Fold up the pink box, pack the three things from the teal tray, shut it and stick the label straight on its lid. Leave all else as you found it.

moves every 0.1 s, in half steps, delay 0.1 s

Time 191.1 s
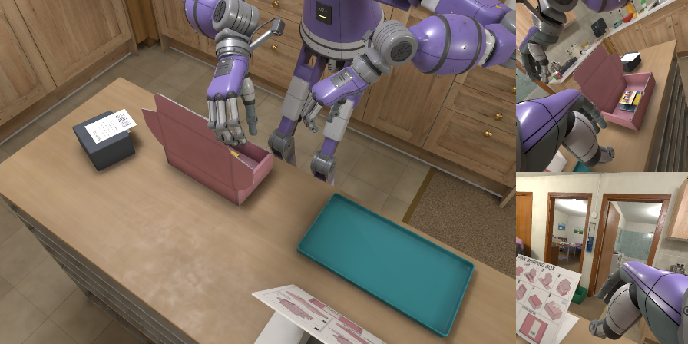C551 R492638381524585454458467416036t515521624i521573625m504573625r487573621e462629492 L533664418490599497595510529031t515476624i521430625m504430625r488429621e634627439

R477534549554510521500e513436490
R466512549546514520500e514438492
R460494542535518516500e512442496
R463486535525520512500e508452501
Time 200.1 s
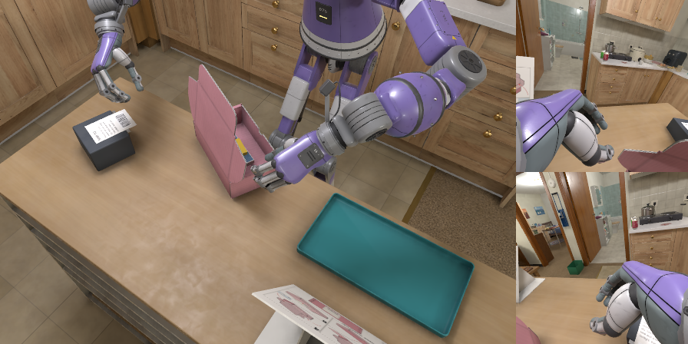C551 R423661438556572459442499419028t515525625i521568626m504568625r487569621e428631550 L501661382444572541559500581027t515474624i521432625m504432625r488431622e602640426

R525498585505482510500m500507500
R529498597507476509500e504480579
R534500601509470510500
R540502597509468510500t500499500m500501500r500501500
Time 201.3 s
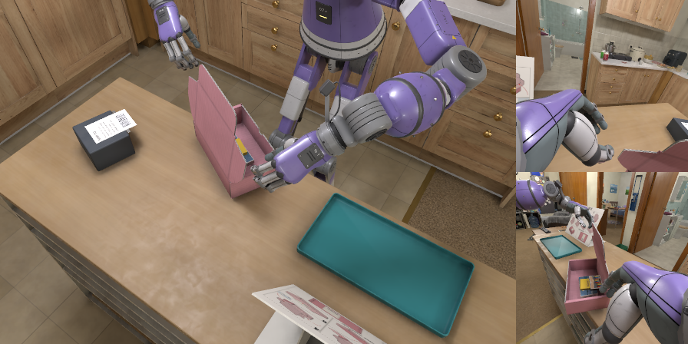C551 R458667483547588500500500400067t515505625i521588626m504588626r487589621e432626582 L501661382444572541559500581027t515474624i521432625m504432625r488431622e601640426

R599530515500460511500e490512464
R597532505498460510500t500497500i500504500m500504500r500503500e487516450
R590536490495464513500t500493500i500508500m500508500r500508500
R581538480492470516500t500493500
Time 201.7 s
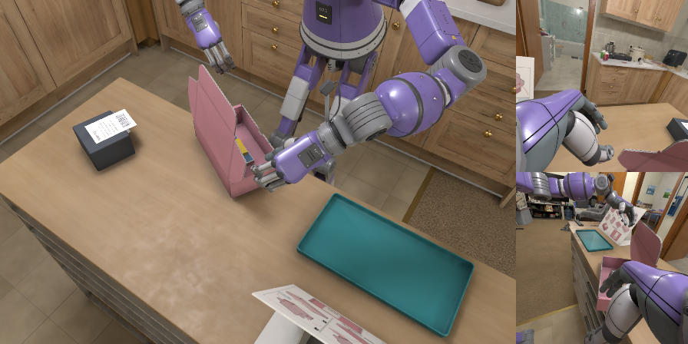C551 R479674487538592512528501404069t515505625i521589626m504589626r487590621e430629575 L501661382444572541559500581027t515474624i521432625m504432625r488431622e601640426

R561532474493478519500
R542526475494486521500
R534522474496492522500
R532520474495494519500
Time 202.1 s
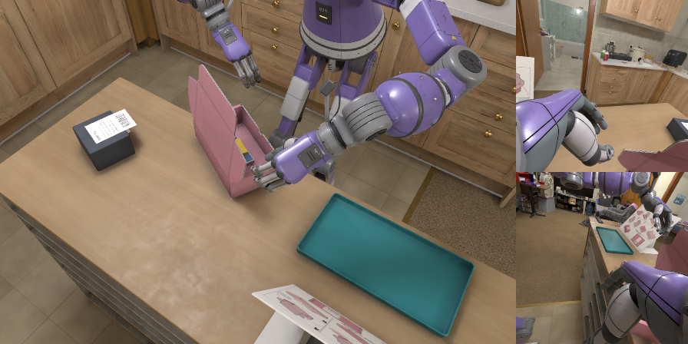C551 R492681482523596513544502410083t515498625i521595626m504595626r487597621e429635560 L501661382444572541559500581027t515474624i521432625m504432625r488431622e601640426

R532522472493492519500
R531522471490490515500
R531524471490490515500
R529524470490490515500
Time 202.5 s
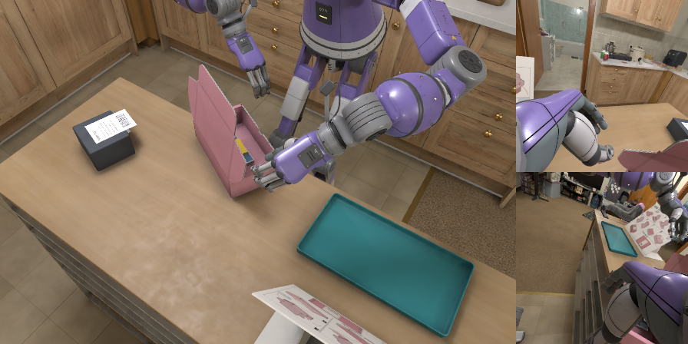C551 R498686476509599509549503413083t515497625i521595626m504595626r487597621e430639548 L501661382444572541559500581027t515474624i521432625m504432625r488431622e601640426

R529522470490490515500
R531524471490490515500e515514450
R531524471490490515500
R529524470489490517500
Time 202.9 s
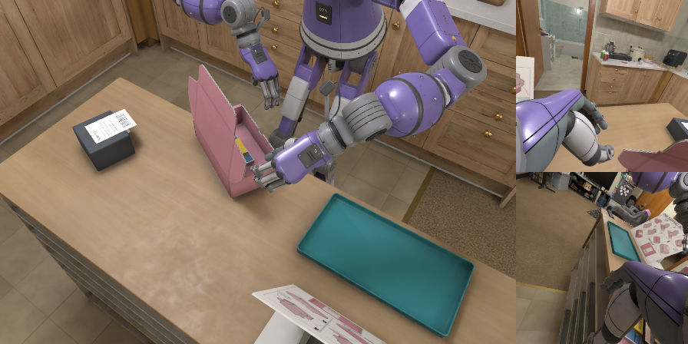C551 R503691470498600502555503416083t515497625i521595626m504595626r487597621e433643537 L501661382444572541559500581027t515474624i521432625m504432625r488431622e601640426

R525524469489490517500
R524524466490490515500
R524526466492490516500
R521528463491488518500
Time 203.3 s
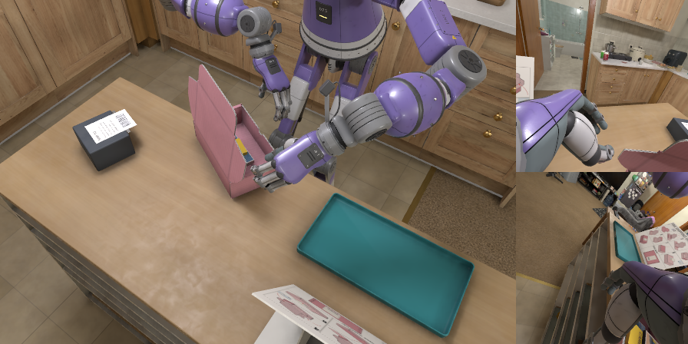C551 R508696463486599494560504420083t515497625i521595626m504595626r487597621e438647527 L501661382444572541559500581027t515474624i521432625m504432625r488431622e601640426

R509538443489488524500
R495546425485488527500
R478540434485494522500
R467530453485500516500
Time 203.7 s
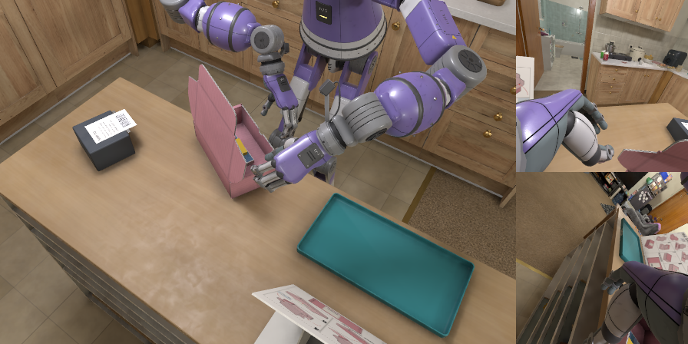C551 R510703451471595485566508425083t515497625i521595626m504595626r487597621e445650517 L501661382444572541559500581027t515474624i521432625m504432625r488431622e601640426

R464516477490496509500
R464506493496488505500e478480517
R463500501500480500500
R460500504500474500500
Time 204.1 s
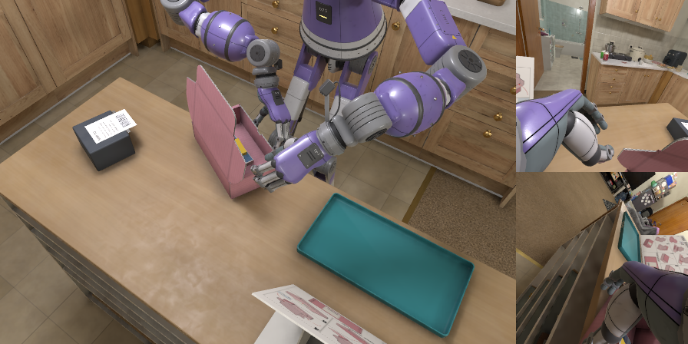C551 R503707444465591477568509428083t516498625i521595626m504595626r487597621e444650517 L501661382444572541559500581027t515474624i521432625m504432625r488431622e601640426

R457500505500472500500
R456500502501470498500
R457500500501470498500
R458498497500470500500
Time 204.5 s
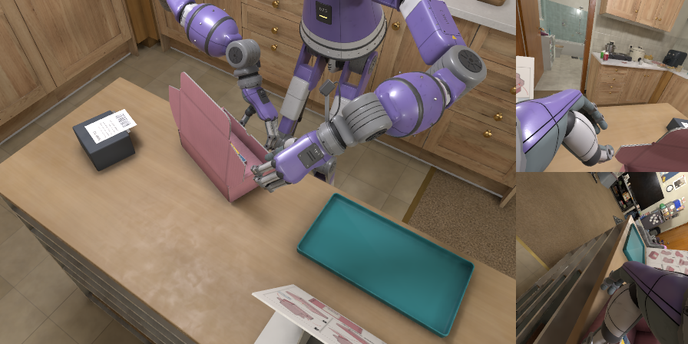C551 R495707445470591471581509442082t516498625i521595626m504595626r487597621e438643523 L501661382444572541559500581027t515474624i521432625m504432625r488431622e601640426

R461498496500474500500t498500500
R468500494500478500500t498500499
R474500494500482500500
R484496498500488500500t498501500i500499500m500498500r500496500e496478499
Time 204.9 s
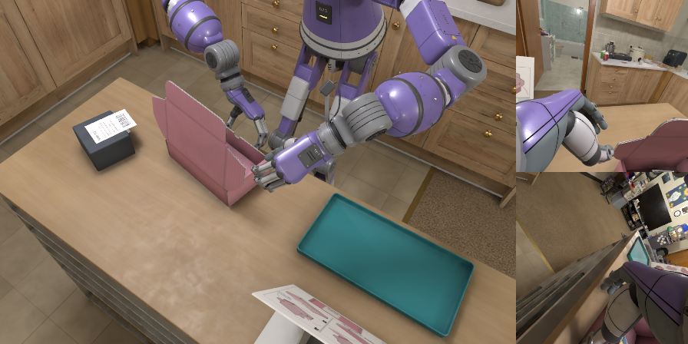C551 R487707444476591466591508459082t516498625i521595626m504595626r487597621e435635525 L501661382444572541559500581027t515474624i521432625m504432625r488431622e601640426

R503476514501498498500t499507500i500493500m500492500r500491500
R519456529500510496500t500512500i500489500m500488500r500487500
R519440522498522493500t500512500i500490500m500488500r500488500
R509434505497532490500t500504500i500492500m500495500r500494500
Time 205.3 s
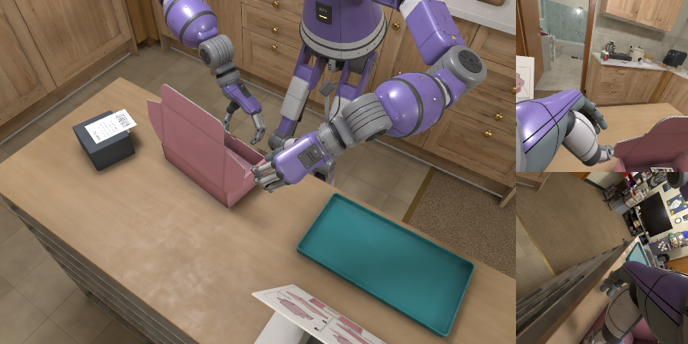C551 R487702446478591465592507461068t515505624i521589626m504588626r487588621e434631527 L501661382444572541559500581027t515474624i521432625m504432625r488431622e601640426

R500434494498536489500t500504500i500496500m500496500r500497500
R498434493496538488500i500500499m500498500
R500434494496538488500t501513499i499495499m500495499
R500434494496538488500t500501500i500499500m500499500
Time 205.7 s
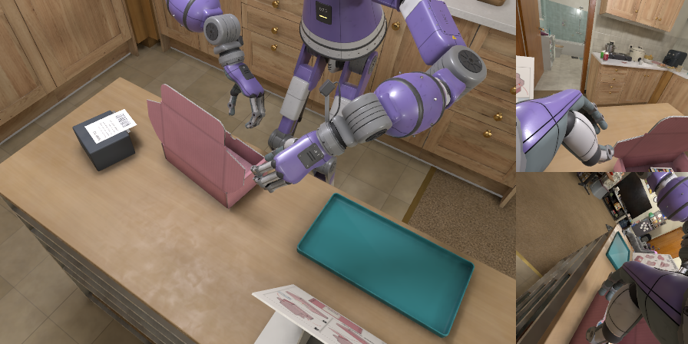C551 R488689447477592469579499439054t515512624i521582626m504581626r487581621e432630531 L501661382444572541559500581027t515474624i521432625m504432625r488431622e601640426

R500436489496538488500m500501500
R501440487497536490500e502484488
R501464492498522493500e502486488
hold
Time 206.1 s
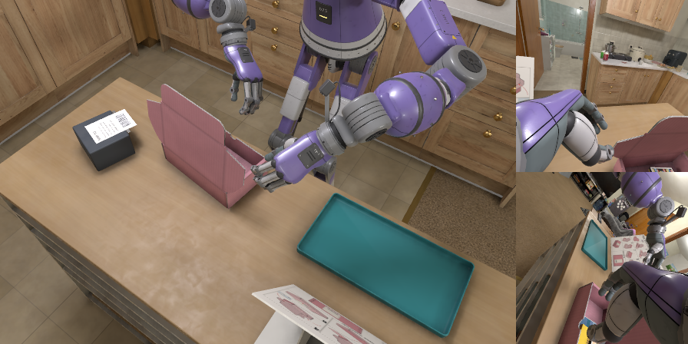C551 R488676445477593473560492420051t515514624i521580625m504580625r487581621e432628531 L501661382444572541559500581027t515474624i521432625m504432625r488431622e601640426

R500502500500502500500
hold
hold
R499484491501514496500t500503500i500497500m500497500r500497500
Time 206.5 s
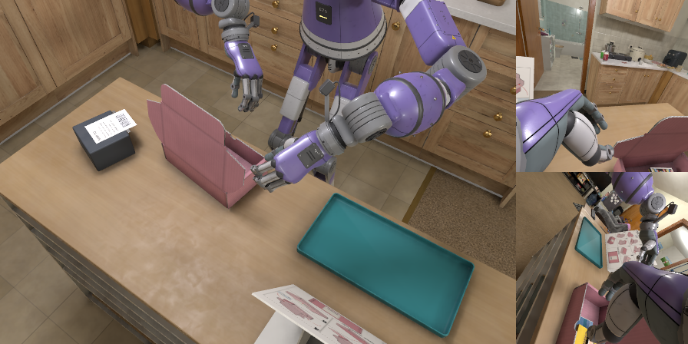C551 R488674445477594473556491418052t515513624i521580626m504580625r487581621e432627530 L501661382444572541559500581027t515474624i521432625m504432625r488431622e601640426

R498468482501528492500t500505500i500495500m500495500r500495500
R500458477502534490500t500505500i500495500m500495500r500495500
R501458475502536490500t500504500i500495500m500495500r500495500
R499456474502540488500t499500500i500499500m500499500
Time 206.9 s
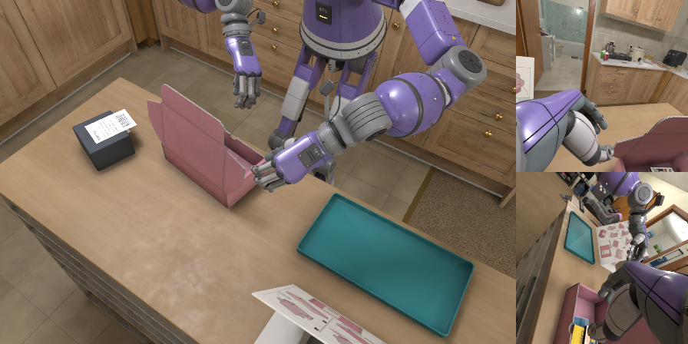C551 R488669442477595478542489410044t515517624i521576626m504576625r487577621e433626526 L501661382444572541559500581027t515474624i521432625m504432625r488431622e602640426

R497456475502540488500t500508499i500495499m500497499 L497500501499500502500
R499456476502538490500t500501500i500499500m500499500 L486504509498506510500
R499454474502538490500t501505500i500496500m500498500e521470461 L470508516497512520500e490522505
R499456474502538490500t500499500i500501500m500500501e523468462 L460516521496516526500e482534508
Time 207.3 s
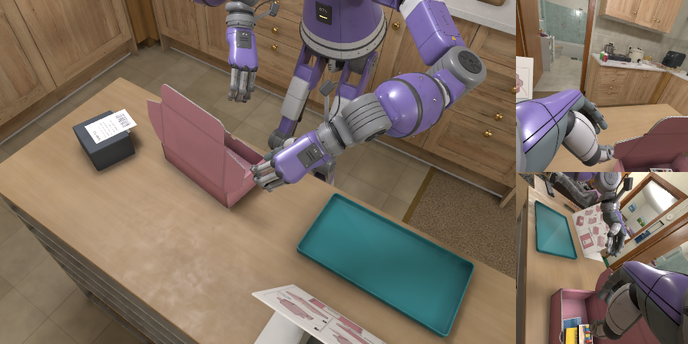C551 R488659437480597486514488402035t515522624i521572625m504573625r487573621e437622518 L499661383442571541560502580027t515474624i521432625m504432625r488431622e601641426

R497456475502538490500t500499500 L454520525495516528500e475542510
R499456476502538490500 L449534532497512518500
R499456476502538490500 L448540535t500498500i500502500m500503500r500504500
R498456471502538490500 L458538531499500502500t500496500i500504500m500505500r500506500
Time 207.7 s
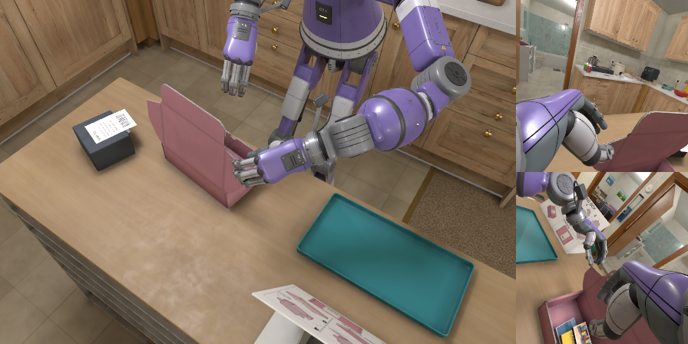C551 R488650432485599492486490401036t515521624i521572625m504573626r487573621e442616510 L490665388436561546566515573027t515474624i521432625m504432625r488432622e596649428

R493462467502540488500 L472528521i500504500r500506500
R488466454502538490500 L486514509t500497500i500504500m500505500r500506500
R482474442502538490500 L495504502t500497500i500504500m500505500r500506500
R473484421502538490500 Lt500497500i500504500m500505500r500506500
